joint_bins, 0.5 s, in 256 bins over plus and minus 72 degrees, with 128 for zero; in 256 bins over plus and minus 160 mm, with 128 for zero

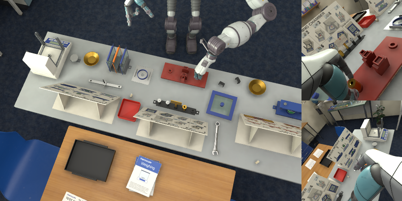R joints 118 63 -56 138 -108 114 -8, 594 -263 496, 71 36 -61, 8 -90 -43, 83, tips 21 -14 152, 22 125 154, 8 55 93. L joints 69 40 -50 110 44 -69 19, 727 98 72, 4 2 -100, -83 55 -2, 18, tips 21 -31 153, 23 -83 155, 9 -55 83. Torso joints 442. Base. Camera 1587 -80 1933, -34 -7 -94, -4 100 -6

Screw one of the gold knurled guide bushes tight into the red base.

128 128 128 128 128 128 128 178 128 128 128 128 128 128 128 128 128 128 128 128 128 128 128 128 19 128 124 128 128 131 128 128 128 135 128 128 128 128
